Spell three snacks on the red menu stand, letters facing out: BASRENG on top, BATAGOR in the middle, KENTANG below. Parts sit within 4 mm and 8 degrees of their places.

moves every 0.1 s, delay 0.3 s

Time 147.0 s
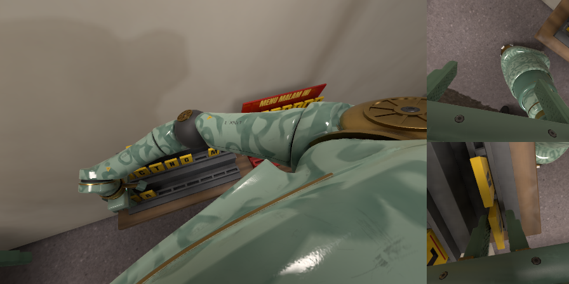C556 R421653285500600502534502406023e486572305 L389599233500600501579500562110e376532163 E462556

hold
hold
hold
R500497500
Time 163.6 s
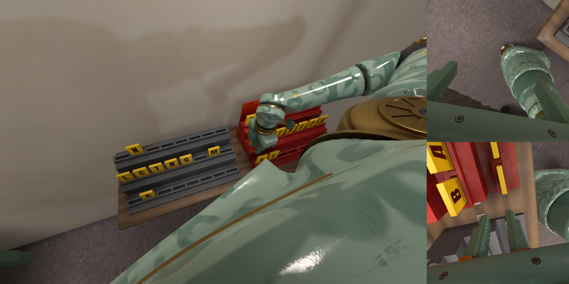C556 R533632328502600500533500406023e596542325 L389599233500600501579500562110e376532163 E462556

R449493492
R450493492
R450494492
R449494492500499501500
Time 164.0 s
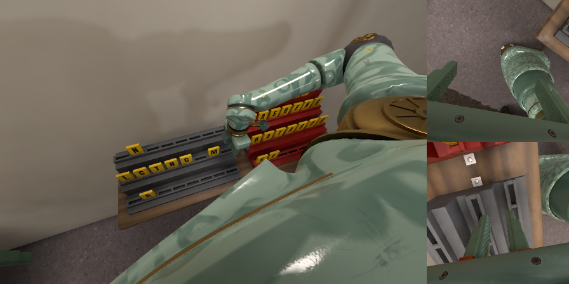C556 R510629324501600501533500406023e575546338 L389599233500600501579500562110e376532163 E462556

R449493492
R449493492
R450493492
R450494492
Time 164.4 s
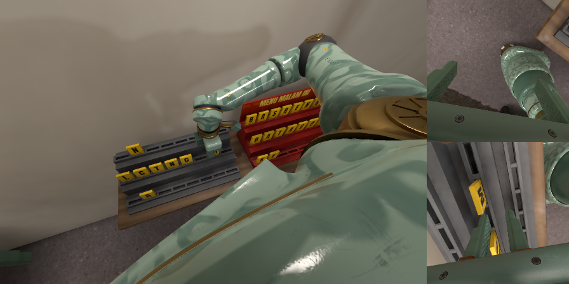C556 R488626321501600501534501406023e552549344 L389599233500600501579500562110e376532163 E462556

R452498492
R458507493
R468517495
R483528498
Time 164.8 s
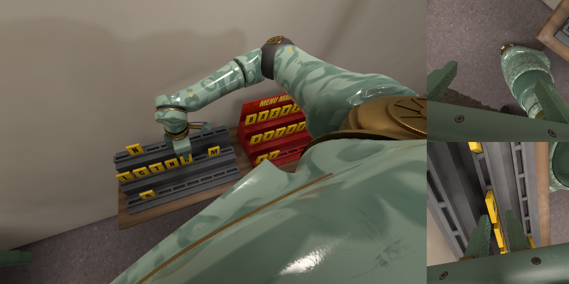C556 R466624318501600501534501406023e530551343 L389599233500600501579500562110e376532163 E462556

R495533500
R500528501
R501519501
R501510500
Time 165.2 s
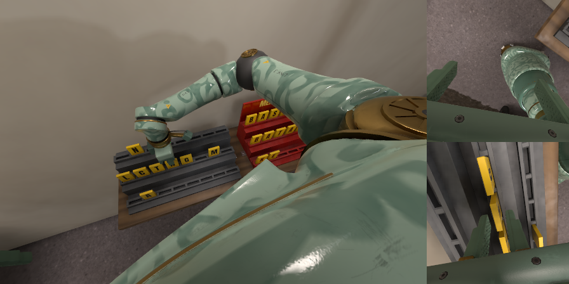C556 R456635316501600502534501406023e521558339 L389599233500600501579500562110e376532163 E462556

hold
hold
hold
hold
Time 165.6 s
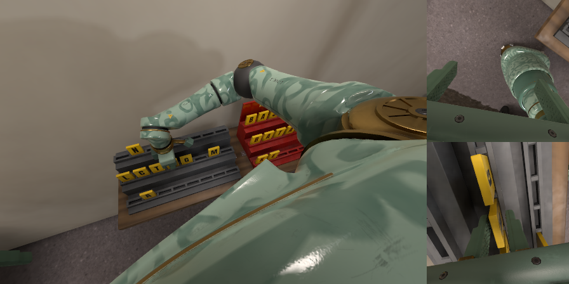C556 R456641316501600502534501406023e521561338 L389599233500600501579500562110e376532163 E462556

R501499500500500500477
hold
hold
hold
hold
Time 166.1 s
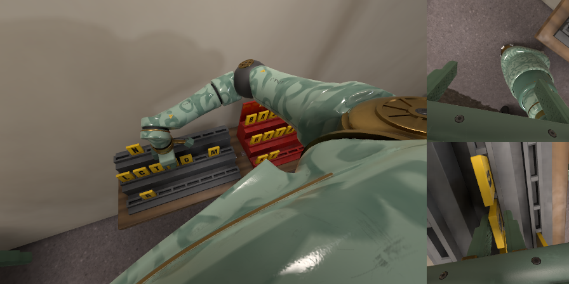C556 R457640317500600502534502406008e521561338 L389599233500600501579500562110e376532163 E462556

R500497500
R500494501
R500488501
R500480500
R501470498
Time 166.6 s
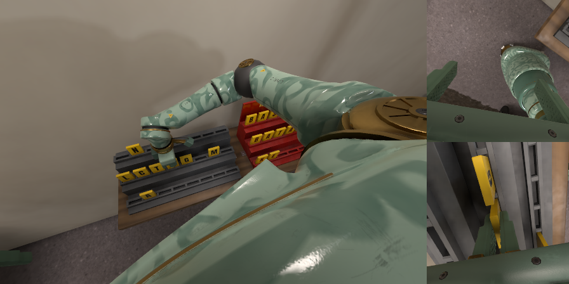C556 R457639317501600502534501406008e521560338 L389599233500600501579500562110e376532163 E462556

R503463495
R508466490
R516474488
R529485493
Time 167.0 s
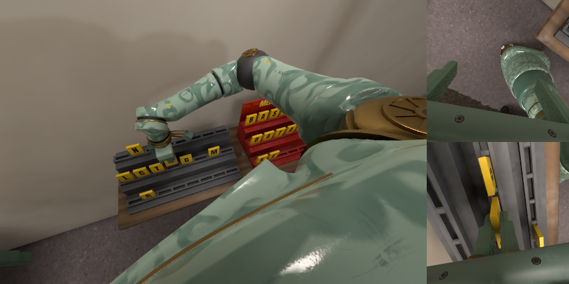C556 R457627316500600502534502406008e522553340 L389599233500600501579500562110e376532163 E462556

R542495500
R550502505
R554506507
R554507508
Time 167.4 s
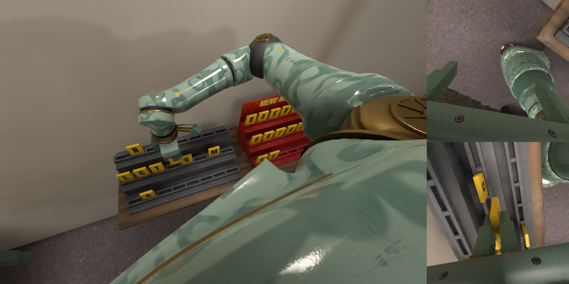C556 R469620313500600502534502406008e533548344 L389599233500600501579499562110e376532163 E462556

R554507508
R554506508
R553506508
R553506508
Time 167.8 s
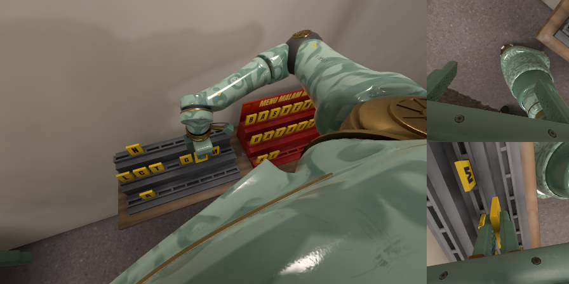C556 R492622316500600501534501406008e557547343 L389599233500600501579499562110e376532163 E462556

R553506508
R553506508
R553505508
R553505509
